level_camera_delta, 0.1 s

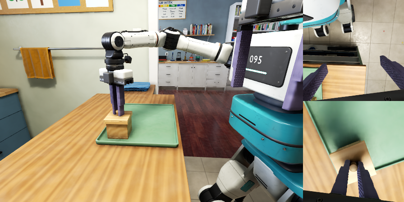R -133 245 576, -1 100 -1, 82 0 -57, 19. L 204 82 291, 0 100 0, 9 0 -100, 128. Base. Camera 350, 0 33 94, 100 1 0

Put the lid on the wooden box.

R500502500500500499517 L500500500 B500500500
